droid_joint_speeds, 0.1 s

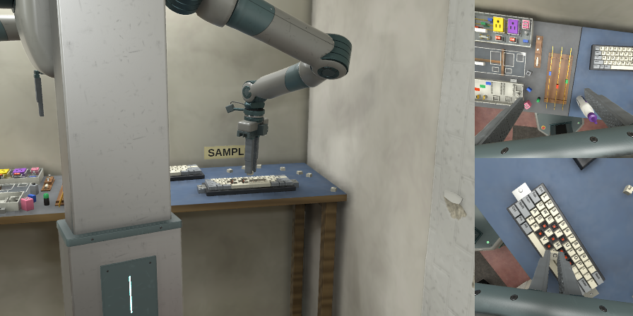R joints -31 64 4 109 59 -68 -17, 330 -560 874, 5 3 -100, 54 -84 0, 16. L joints 77 14 -87 96 77 -91 81, 568 -18 1073, 0 0 -100, 0 -100 0, 128. Torso joints 916. Base. Camera -1197 267 1334, 87 -44 -24, -45 -89 0

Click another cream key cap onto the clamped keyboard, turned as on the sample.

[0.47, 0.11, -0.65, 0.02, 0.11, 0.10, -1.40, 0.92, 0.00, 0.00, 0.00, 0.00, 0.00, 0.00, 0.00, 0.00, 0.000, 0.000, 0.000, 0.00]
